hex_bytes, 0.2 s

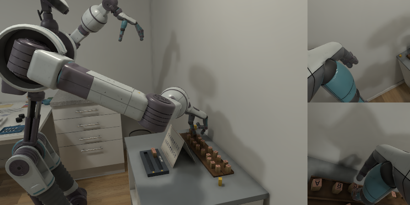R 240 559 1200, 3 100 -1, 99 -3 -10, 11, tips 22 36 154, 23 80 155, 8 55 92. L -152 36 1560, 0 100 0, -97 0 -22, 119, tips 21 14 152, 30 -130 154, 6 -130 154. Base. Camera 619, -1 30 95, 100 3 0

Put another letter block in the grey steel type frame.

8007FE876800800800F2380484480080A7D6801800800800800800800800800800000800800800800800800800800800800800800
